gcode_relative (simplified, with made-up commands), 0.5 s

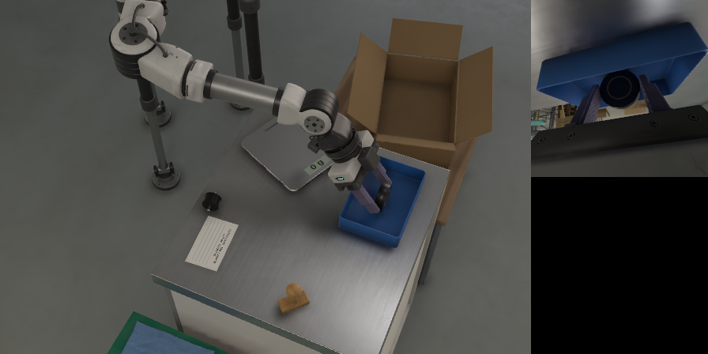R 857 256 766, 37 46 -81, -78 63 0, 59. Camera 1574 -100 1885, -58 11 -80, 23 97 -4

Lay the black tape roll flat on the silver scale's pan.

G91 G1 X-0.5 Y0.2 Z16.1 A-1.8 B0.0 C1.0 S53.0
